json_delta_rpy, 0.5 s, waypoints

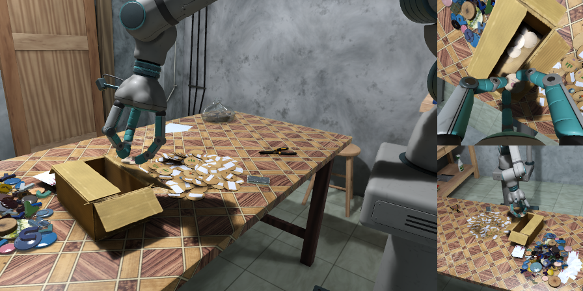R 643 277 141, 5 25 -97, -21 -94 -26, 32, tips 0 -17 172, 30 8 177, -29 6 177. Camera 136 779 412, 46 -83 -33, -86 -50 7

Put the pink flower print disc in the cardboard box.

{"arm": {"position": {"x": 12.8, "y": 23.4, "z": -4.7}, "rotation": {"roll": 0.2, "pitch": -0.5, "yaw": -3.0}, "grip": 0.10, "thumb": {"thumb_x": 0.0, "thumb_y": -2.0, "thumb_z": 0.3}, "index": {"index_x": -19.5, "index_y": -2.0, "index_z": -8.5}, "middle": {"middle_x": 18.5, "middle_y": -0.4, "middle_z": -7.0}}}
